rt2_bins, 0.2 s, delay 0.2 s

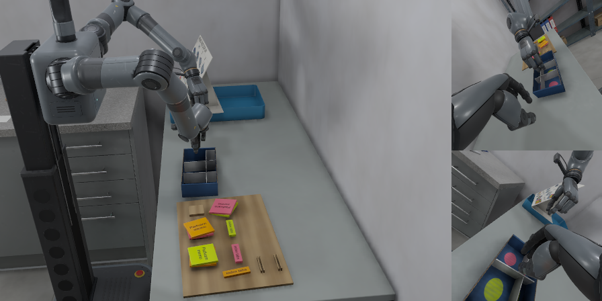R 448 18 108, -2 10 -99, 0 100 10, 17, tips 17 30 124, 25 64 125, 6 62 125, -13 40 66. L 464 232 171, 4 -8 -100, -38 92 -8, 10, tips 17 -28 124, 25 -65 125, 6 -44 75, -13 -40 67. Base. Camera 454 -1511 909, 6 88 -47, 100 -9 -3

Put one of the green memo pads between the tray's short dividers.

0 128 128 128 128 128 128 71 128 118 126 128 135 126 128 128 116 128 128 128 128 128 128 128 128 128 229 128 128 128 128 128 128 128 128 128 128 128 128 128 128 128
